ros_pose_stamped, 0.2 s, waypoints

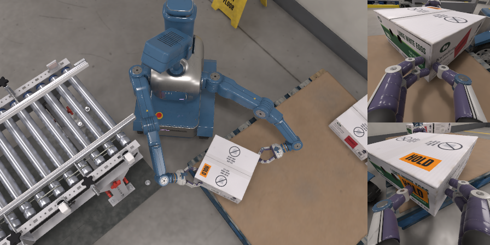R 583 177 231, -24 89 -39, 96 27 1, 67, tips 0 -40 147, 12 47 147, -12 41 148. L 434 553 220, 36 -85 -39, -92 -39 -1, 10, tips 0 16 147, 12 -17 148, -12 -5 142. Camera 1119 74 2308, -39 0 -92, -8 100 3
right_pose: {position: {x: 0.5831, y: 0.1770, z: 0.2312}, orientation: {x: -0.501, y: -0.665, z: -0.338, w: 0.439}}
right_gripper: {position: 0.0673}
right_thumb: {thumb_x: 0.0000, thumb_y: -0.0405, thumb_z: 0.1467}
right_index: {index_x: 0.0115, index_y: 0.0470, index_z: 0.1470}
right_middle: {middle_x: -0.0115, middle_y: 0.0409, middle_z: 0.1481}
left_pose: {position: {x: 0.4336, y: 0.5534, z: 0.2204}, orientation: {x: 0.693, y: -0.460, z: 0.464, w: 0.304}}
left_gripper: {position: 0.0095}
left_thumb: {thumb_x: 0.0000, thumb_y: 0.0158, thumb_z: 0.1465}
left_index: {index_x: 0.0115, index_y: -0.0170, index_z: 0.1477}
left_middle: {middle_x: -0.0115, middle_y: -0.0047, middle_z: 0.1417}

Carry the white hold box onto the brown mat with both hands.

right_pose: {position: {x: 0.5833, y: 0.2048, z: 0.2305}, orientation: {x: -0.509, y: -0.649, z: -0.364, w: 0.433}}
right_gripper: {position: 0.0517}
right_thumb: {thumb_x: 0.0000, thumb_y: -0.0224, thumb_z: 0.1451}
right_index: {index_x: 0.0115, index_y: 0.0317, index_z: 0.1464}
right_middle: {middle_x: -0.0115, middle_y: 0.0269, middle_z: 0.1470}
left_pose: {position: {x: 0.4429, y: 0.5688, z: 0.2184}, orientation: {x: 0.716, y: -0.472, z: 0.444, w: 0.259}}
left_gripper: {position: 0.0000}
left_thumb: {thumb_x: 0.0000, thumb_y: -0.0002, thumb_z: 0.1404}
left_index: {index_x: 0.0115, index_y: -0.0052, index_z: 0.1447}
left_middle: {middle_x: -0.0115, middle_y: -0.0005, middle_z: 0.1403}
